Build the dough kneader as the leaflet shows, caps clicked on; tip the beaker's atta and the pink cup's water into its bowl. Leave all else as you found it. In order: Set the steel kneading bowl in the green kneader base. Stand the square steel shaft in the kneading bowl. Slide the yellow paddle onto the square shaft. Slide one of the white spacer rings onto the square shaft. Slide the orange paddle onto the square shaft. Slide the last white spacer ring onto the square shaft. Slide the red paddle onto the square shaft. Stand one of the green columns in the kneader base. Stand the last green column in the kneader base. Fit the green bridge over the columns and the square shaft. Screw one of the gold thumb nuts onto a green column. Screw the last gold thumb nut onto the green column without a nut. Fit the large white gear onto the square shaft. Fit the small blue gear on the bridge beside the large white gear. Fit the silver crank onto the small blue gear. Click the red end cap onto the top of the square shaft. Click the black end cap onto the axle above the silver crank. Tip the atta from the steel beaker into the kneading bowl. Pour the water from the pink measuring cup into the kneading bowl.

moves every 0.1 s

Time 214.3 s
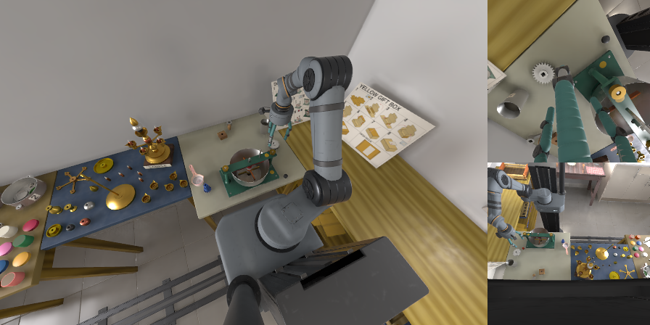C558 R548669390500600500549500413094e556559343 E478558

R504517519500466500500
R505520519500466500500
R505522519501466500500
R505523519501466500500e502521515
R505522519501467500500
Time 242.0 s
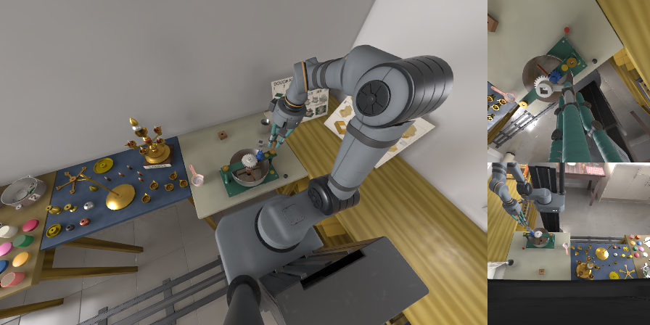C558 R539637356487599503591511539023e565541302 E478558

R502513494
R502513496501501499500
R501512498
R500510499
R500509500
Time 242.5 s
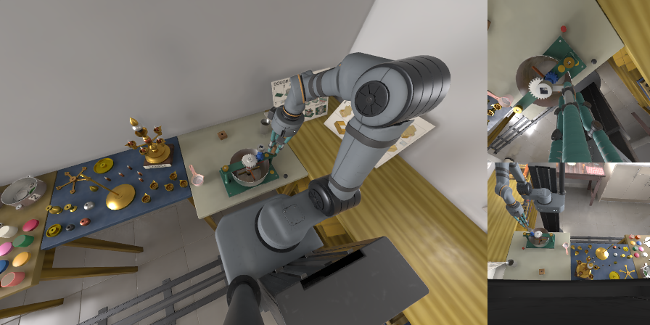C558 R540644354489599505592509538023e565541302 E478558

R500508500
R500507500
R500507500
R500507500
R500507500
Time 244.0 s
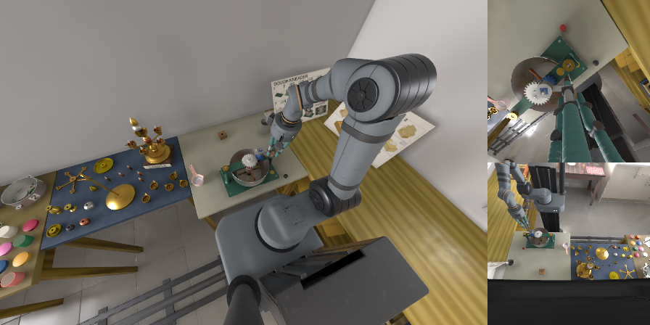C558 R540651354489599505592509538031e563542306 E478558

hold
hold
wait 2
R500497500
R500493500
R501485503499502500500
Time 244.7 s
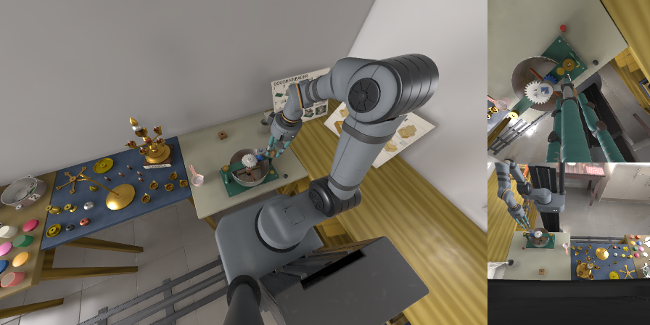C558 R540650354488599505592509538037e564542305 E478558

R501480509499504499507
R502484519499507498500
R504495529498511498500
R505512537497514497500e491512537
R506528540497515497500e490518546
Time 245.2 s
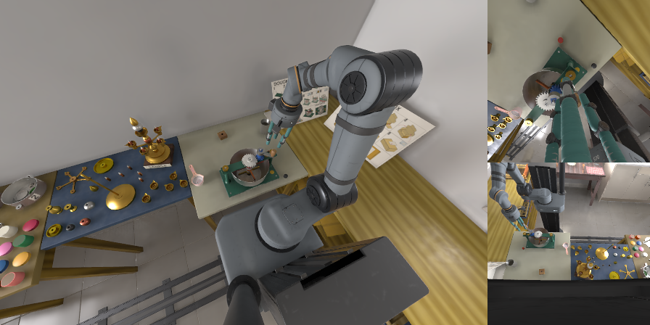C558 R541645366492600503597507522044e562544314 E478558

R506538539498515497500e490522547
R506542537500515497500
R505545533500513497500
R504547529500511497500
R503549523501509498500
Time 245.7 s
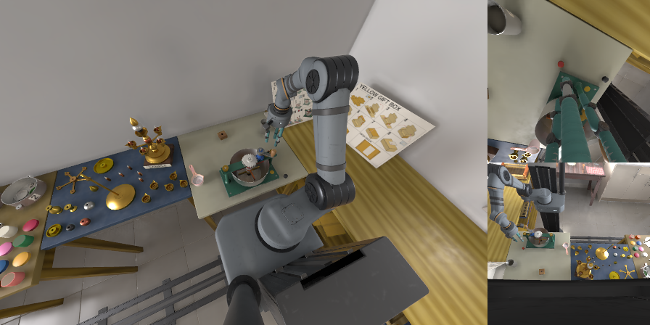C558 R544668385498600500600502496044e556558339 E478558

R502549518501507499500
R501542513501505499500
R501533509501503499500
R501520506
R500510503501501500500
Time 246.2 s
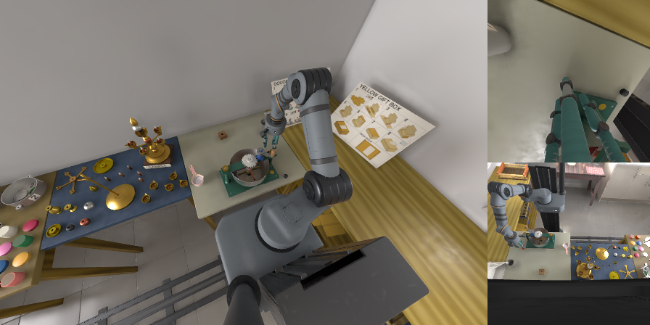C558 R545688391500600499599500488044e553571352 E478558

R500503501
R500501500501500500500
hold
hold
R500505500
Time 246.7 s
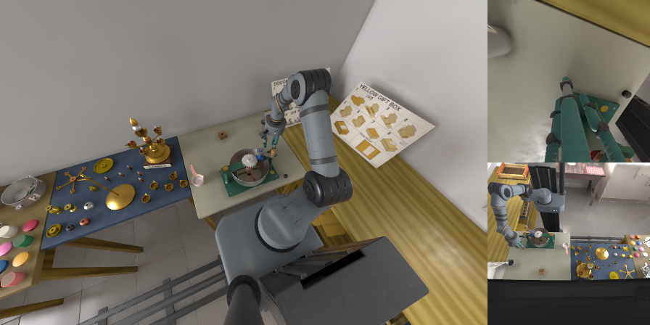C558 R545689392500600501599500487044e553571352 E478558

R500511500
R500518500
R500523500e500517504
R500523500
R501519499
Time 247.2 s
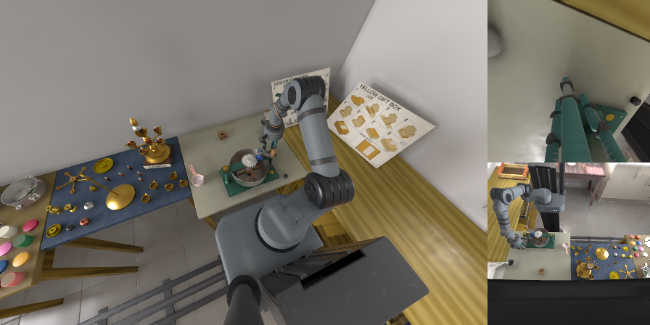C558 R545699391500600500599500487044e553579355 E478558

R500512500
R500506500
R500502500
hold
hold
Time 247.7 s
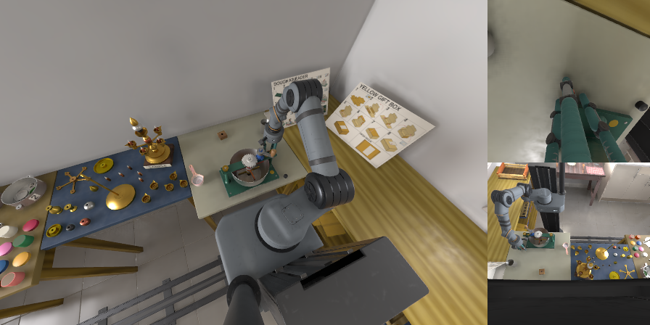C558 R545703391500600501599500487044e553581357 E478558

R500500500500500500467
hold
hold
hold
hold
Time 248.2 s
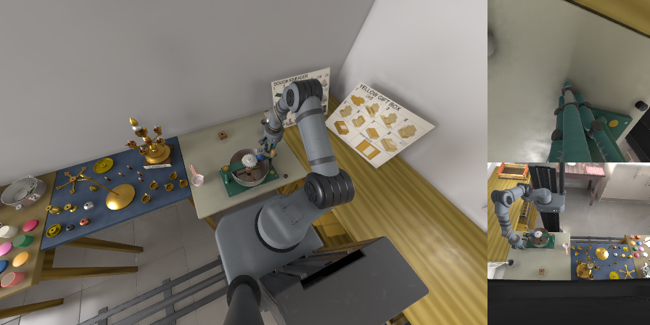C558 R545703391500600501599500487021e553581357 E478558

hold
hold
hold
R500499500
R500496500
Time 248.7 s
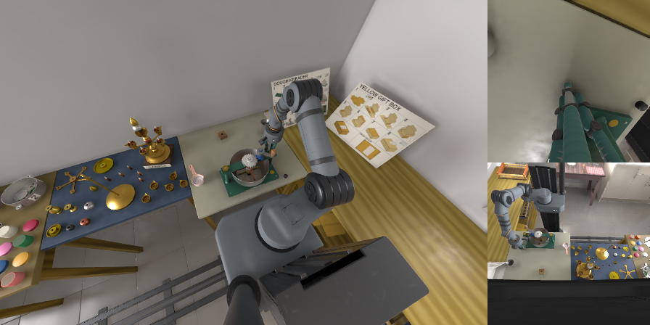C558 R545702391500600501599500487021e553581356 E478558

R499491499
R498481497500499500500
R495471494500498500500
R492461489500497500500
R488454486500496499500
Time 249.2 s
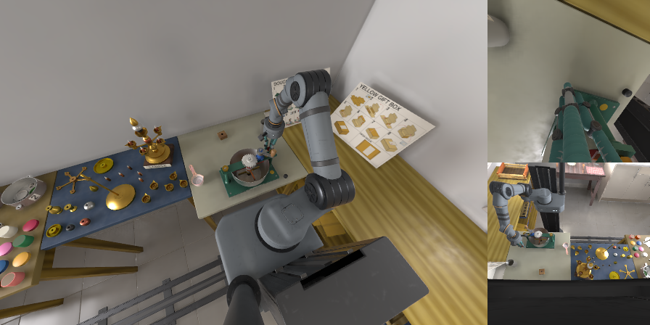C558 R543687388500600502600501491021e552571350 E478558

R486450483499496499500
R485450482499495500500
R483451480499495500500
R482452478498494500500
R480454476498494500500
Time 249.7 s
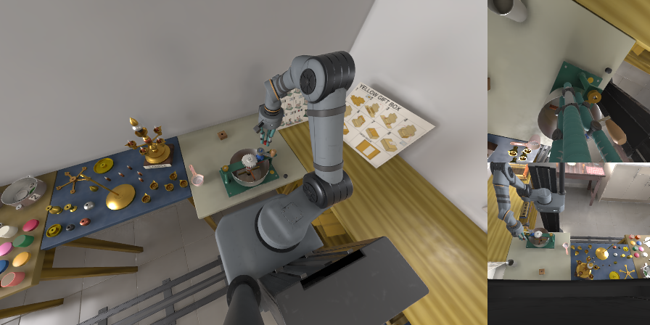C558 R534660377500600502600500501021e551553333 E478558

R478457475499493500500
R475463471499492500500
R472471468499491500500
R471485467499491499500
R473498469498491499500
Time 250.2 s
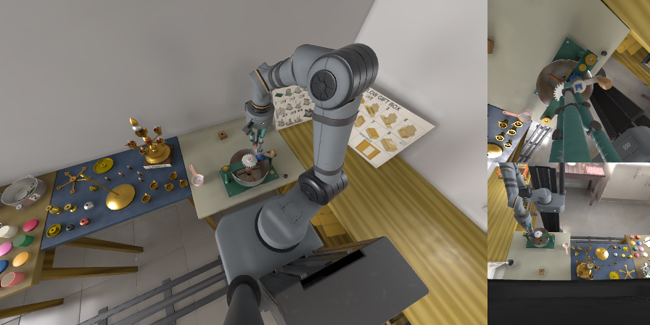C558 R519645361500600502599499516021e550544318 E478558

R479508476498493500500
R487512485499496501500
R494511493
R498507498
R500504500
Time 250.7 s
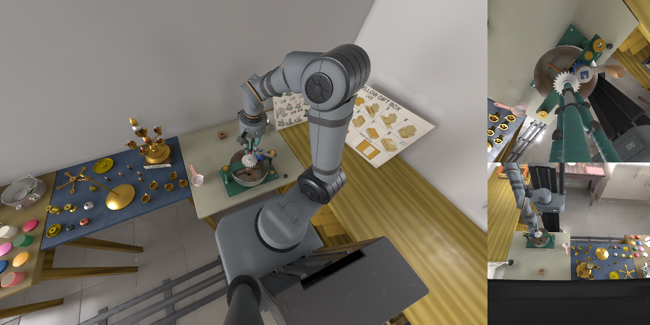C558 R514650355500600500598500521021e547544317 E478558

hold
hold
hold
R499501500
R499504499
R498508497
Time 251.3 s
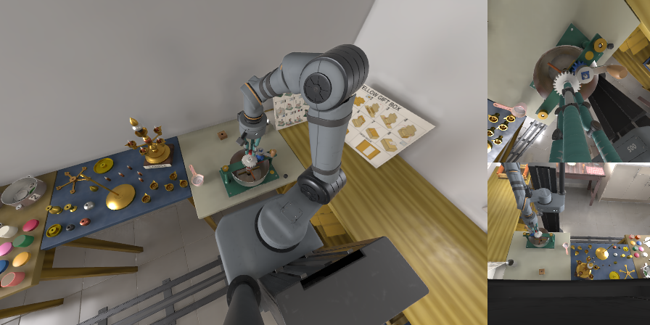C558 R514651355500600501598500521021e546544317 E478558

R498511496e497505500
R498512497e496506502
R499512497e496504503
R499511499e496502504
R499510500e497503503
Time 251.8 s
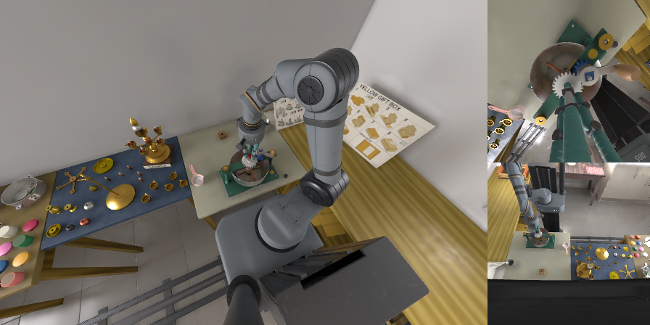C558 R513658354500600501598500521021e544546319 E478558

R500508500e498503502
R500506499
R500503500
R500502500
hold
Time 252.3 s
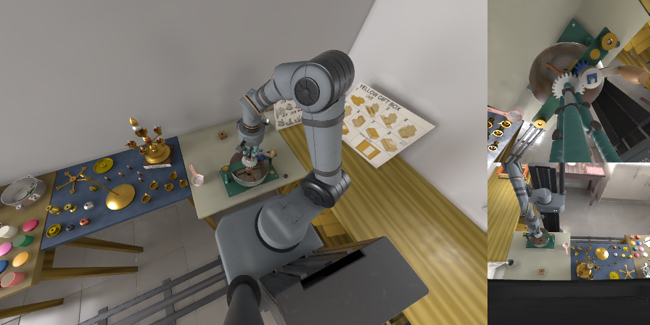C558 R513660354500600501598500521021e543547320 E478558

hold
hold
R500501500
R500502500
R500503500
R500503500
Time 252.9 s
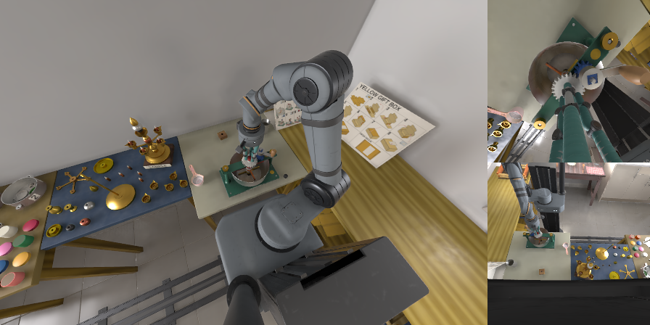C558 R513661354500600500598500521021e543548320 E478558

R500504500
R500506500
R500508500
R500509501
R501511501
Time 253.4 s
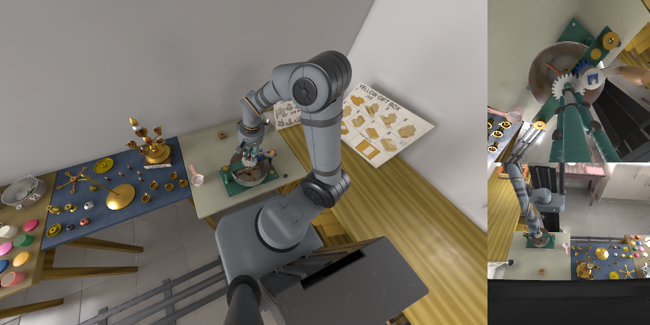C558 R513662354499600501598500521021e542548321 E478558

R501512501
R500513501
hold
hold
hold
R501509501
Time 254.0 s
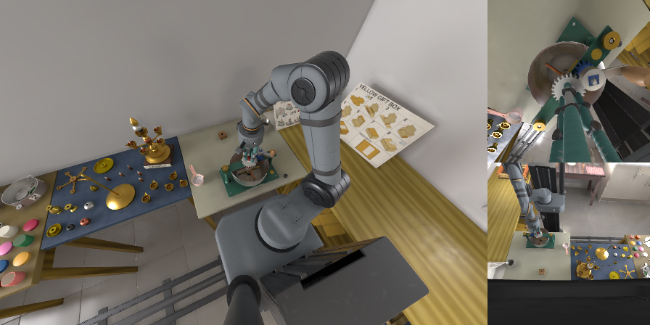C558 R513663354500600501598500521021e542548322 E478558

R501507501
R501505501
R500502501
R500499500
R500496500
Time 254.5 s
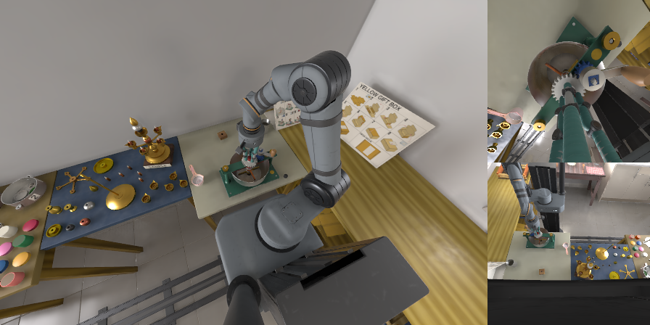C558 R513662353500600500598500521021e542548320 E478558

R500495500
R500496501
R500498501
hold
R500499500
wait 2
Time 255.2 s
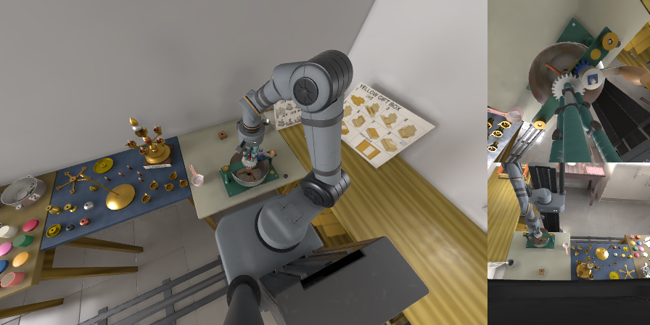C558 R513661354500600500598500521021e543548320 E478558

R500500500
R500501500
R500502500
R500503500
R500502500
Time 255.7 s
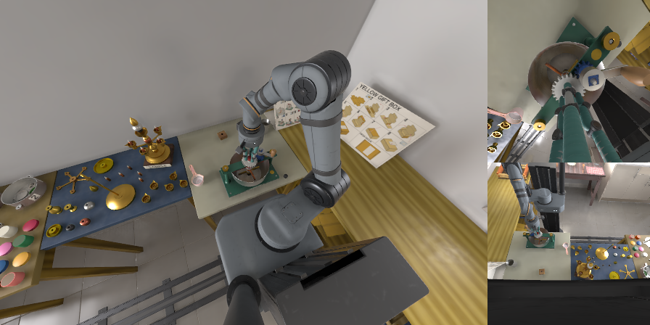C558 R513662354500600500598500521021e542548321 E478558

R500501500500500500514
hold
hold
hold
hold
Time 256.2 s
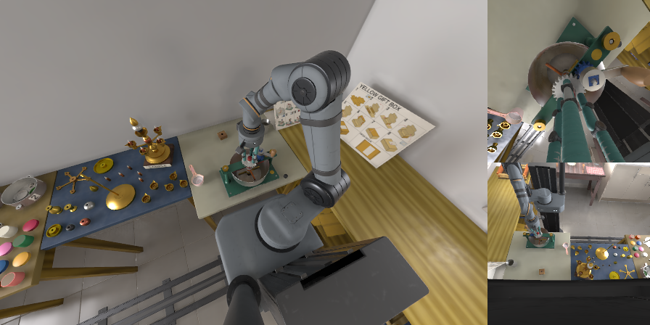C558 R513662354500600500598500521035e542548321 E478558

R500498500
R500494500500500500509
R501484500
R502475500500499500500
R509468499500497500500
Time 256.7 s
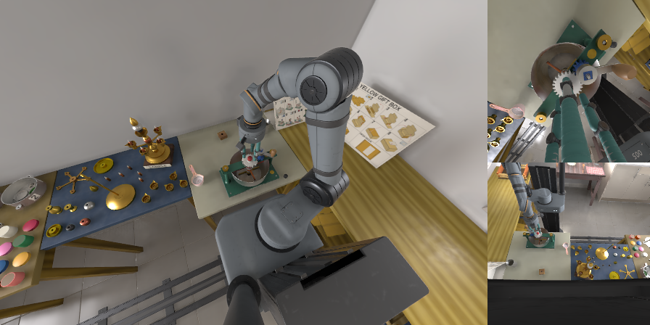C558 R514656354499600501598500522044e545546318 E478558

R518466498500493500500
R531469498500488500500
R543475498500483499500
R551485497499480499500
R555495497499479499500
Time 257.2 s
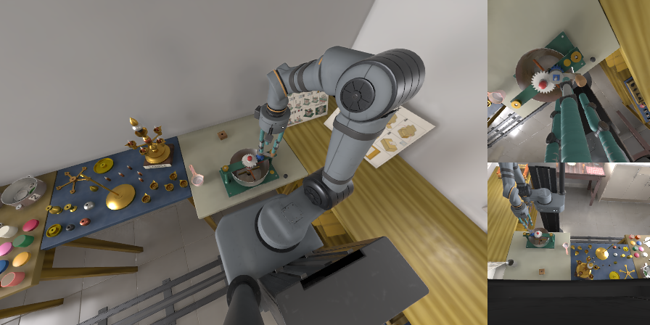C558 R535641352499600501587500549044e559541306 E478558

R552509497500480499500
R546522497500482499500
R536536498500486499500
R527546499500490499500
R521553500500492499500e501515529
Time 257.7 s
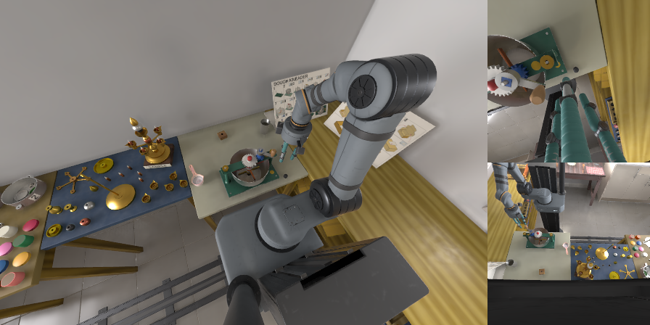C558 R556658351499600500571500571044e565542307 E478558

R518555500500493499500e501521533
R517554499501493500500
R515551500501494500500
R512543500501495500500e502524534
R510534500501496500500e503520527
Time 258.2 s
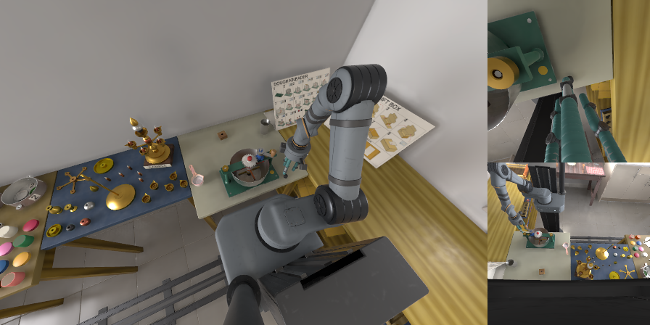C558 R564685351499600500562500578044e566555327 E478558

R506521500e502514516
R503510500
R501503500
R500501500500499499500
hold
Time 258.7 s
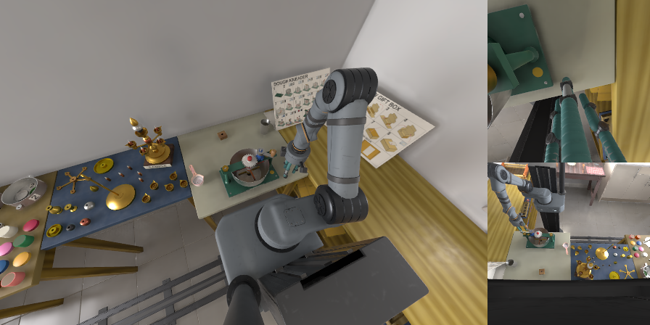C558 R565690351500600501560499580044e567560332 E478558

R499500500500500500500
hold
hold
R500505500
R501511500
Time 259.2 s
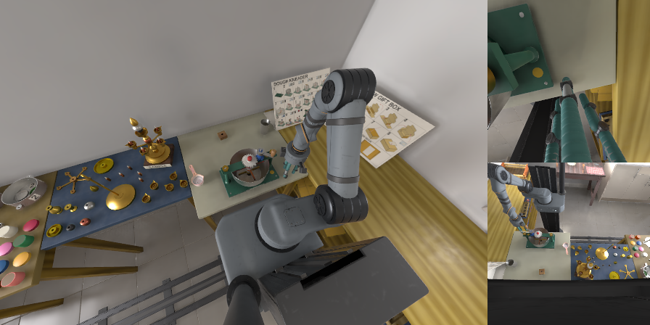C558 R565691351500600501561500579044e567560332 E478558

R501518500
R500522500
R500522500
R500518500
R501512500
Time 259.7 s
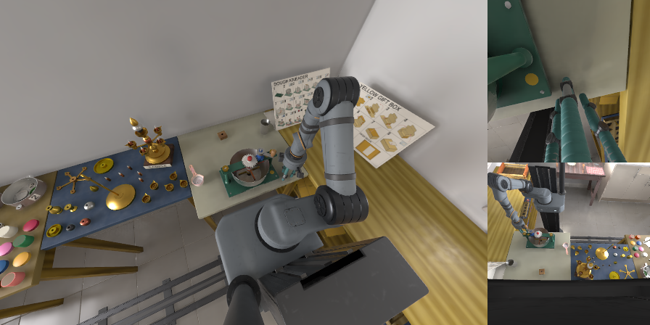C558 R565702351500600500561500579044e566569339 E478558

R501506500
R500502500
hold
hold
R500500500500501500468
hold
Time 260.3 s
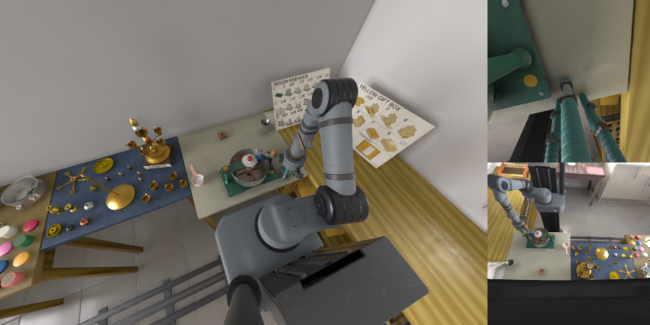C558 R565703351500600501561500579043e566571340 E478558

hold
hold
hold
hold
hold
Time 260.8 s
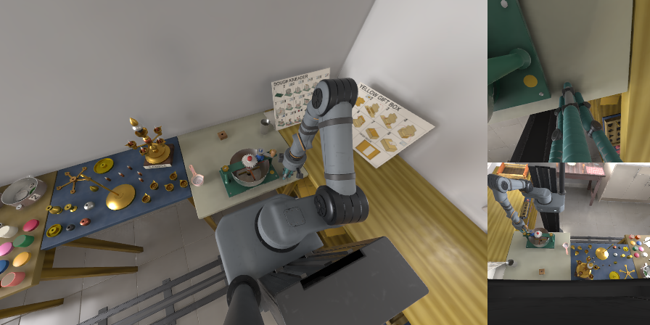C558 R565703351500600501562500579021e566571340 E478558

hold
R500499500
R500496500
R500491500
R499481500
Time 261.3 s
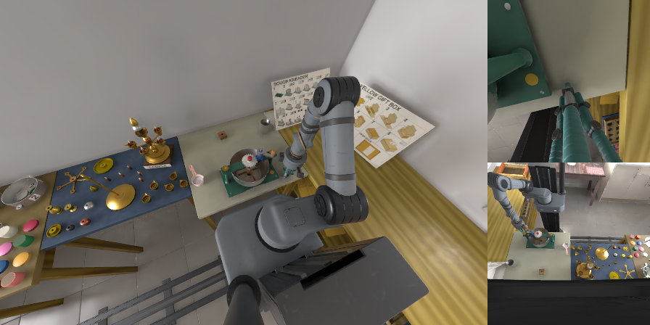C558 R565701351500600501562499579021e566569339 E478558

R498470500e499473486
R495459500
R491452502
R487448503
R485446503
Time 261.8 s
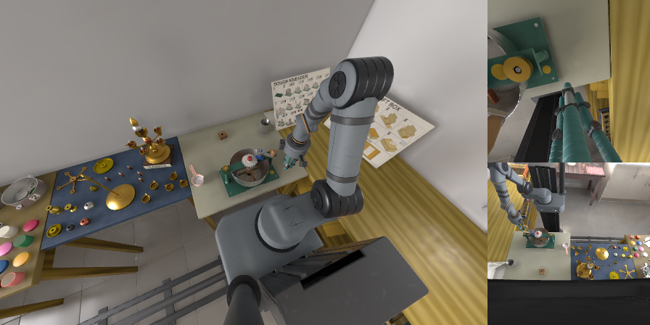C558 R561675352500600501562499579021e565551325 E478558

R484447504
R483447504
R482447504
R480449505
R473456507
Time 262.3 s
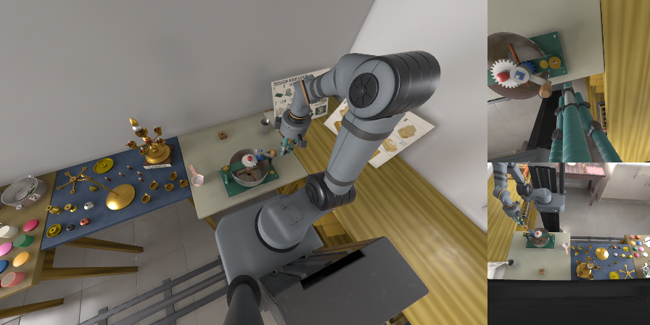C558 R551647354500600501562499579021e564541306 E478558

R466465509
R459479512499499500500
R455491513
R459501511
R468505509
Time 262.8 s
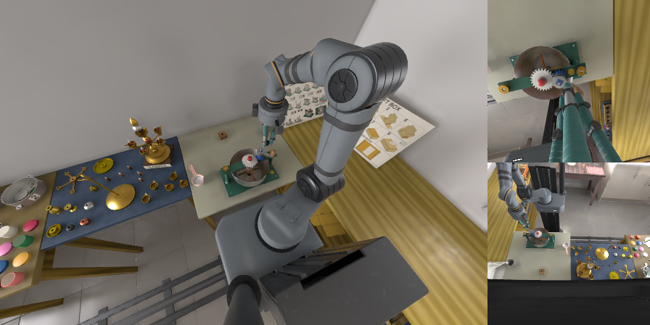C558 R530640360501600500561500579021e556541311 E478558

R480504505
R490502503
hold
hold
hold
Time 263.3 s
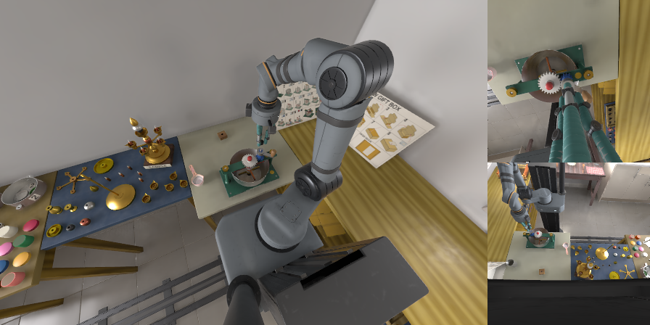C558 R526640361500600500561500579021e552541314 E478558

R500502499
R500504498
R500508497
R501511496
R501512497
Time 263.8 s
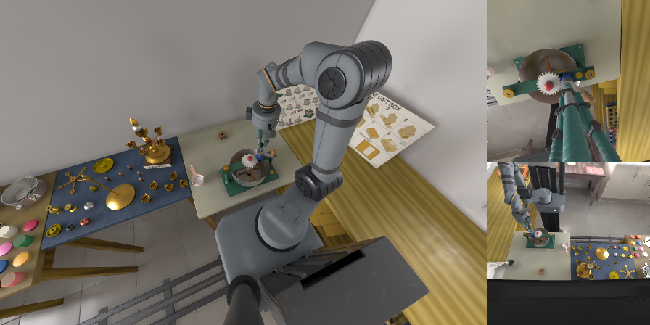C558 R526645360500600500561500579021e552542315 E478558

R501512497
R500511498
R500510499
R500508500
R500506500
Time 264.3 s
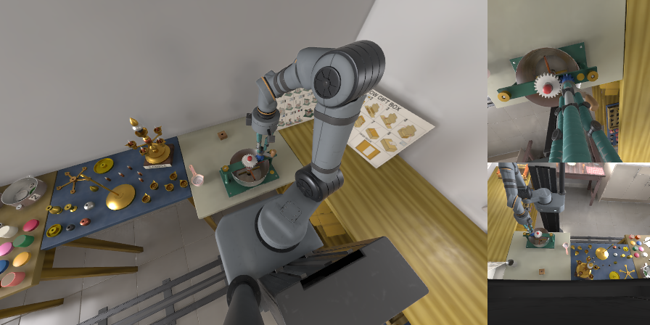C558 R526650359500600500561500579021e551542317 E478558

R500504500e501504501
hold
hold
hold
R500501501
hold
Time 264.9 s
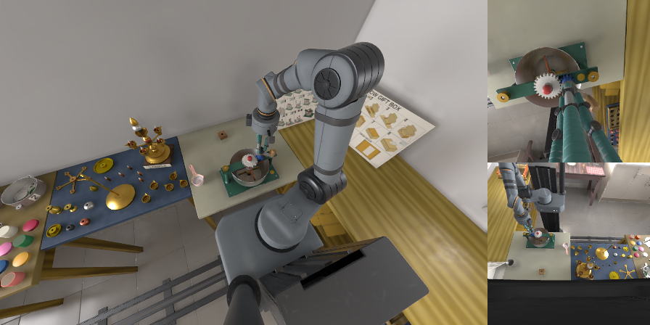C558 R526651359500600500561500579021e551543317 E478558

hold
hold
R500501501
R500503501
R500504501
R500505501
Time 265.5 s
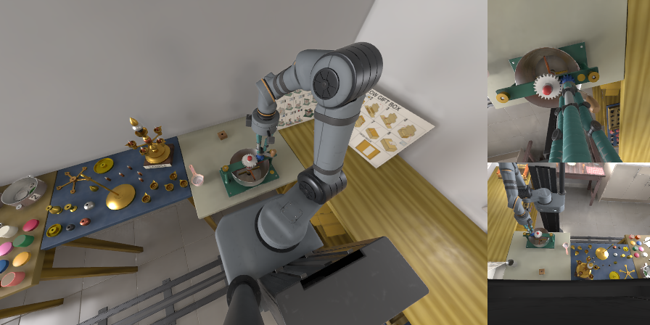C558 R526651359500600500561500579021e551543318 E478558

R500507501
R500509501
R500511501
R500512501
R500513501
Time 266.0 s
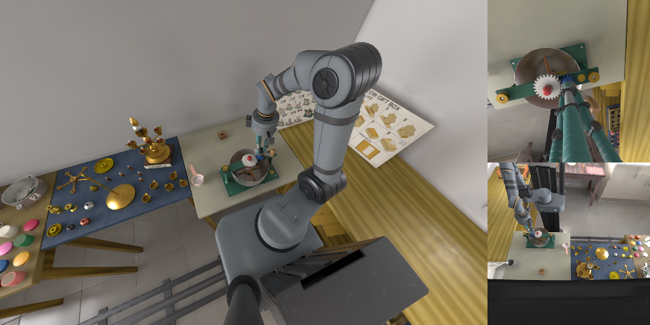C558 R526652360499600501561499579021e551543319 E478558

R500514501
hold
hold
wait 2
R500509501
R500507501
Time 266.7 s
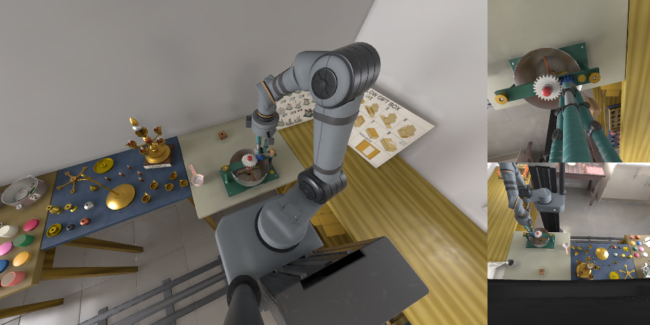C558 R526653360499600501561500579020e550544319 E478558

R500505501
R500502501
R500500501
hold
R500499501
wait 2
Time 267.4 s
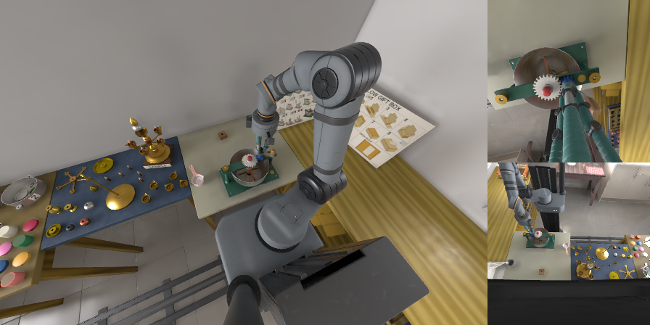C558 R526652359500600500561500579020e551543318 E478558

R500499501500500500513
hold
hold
hold
hold
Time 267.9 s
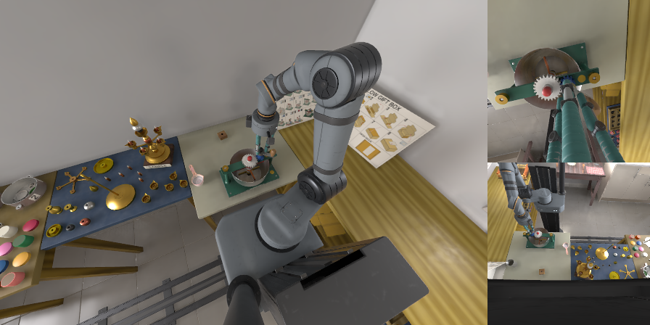C558 R526652359499600500561500579034e551543318 E478558

hold
R500498500
R500496500
R501491504501499498540
R501485511503498494540
R501483523506495489540
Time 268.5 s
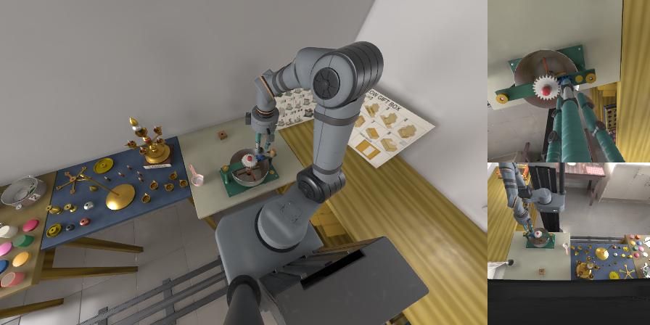C558 R526648361503600503559496580038e550543317 E478558

R502485535509493484540
R503495544511491480540
R503508548512490478535
R502519548512490478500
R502527546511491478500
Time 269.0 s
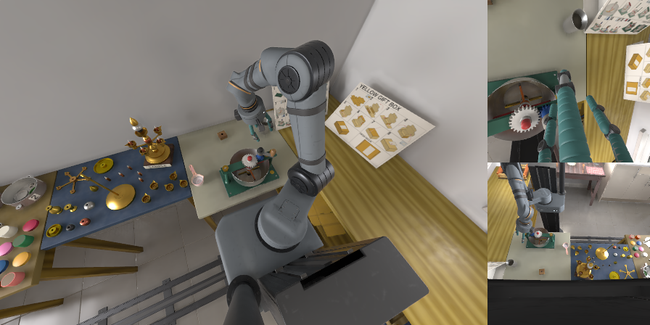C558 R528648384535591523538463585080e534548329 E478558

R502532545510491478500
R501533545510492478500
R501534544509492477500e454554534
R501534543508492477500e458560532
R502533543508493478500e461564532
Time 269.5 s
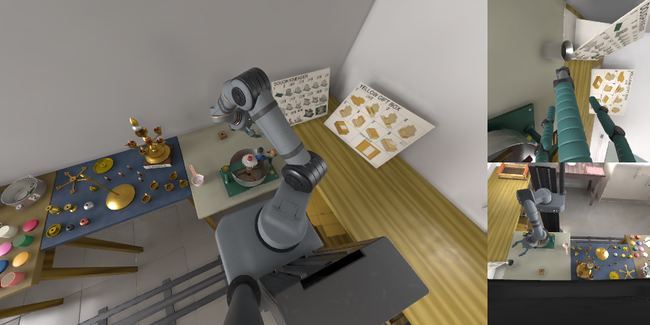C558 R529666408564564542506441581088e508573349 E478558

R501532542507494478500e464566531
R501529537506494480500
R500524529505495484500
R501517520504496489500
R501510511502498493500
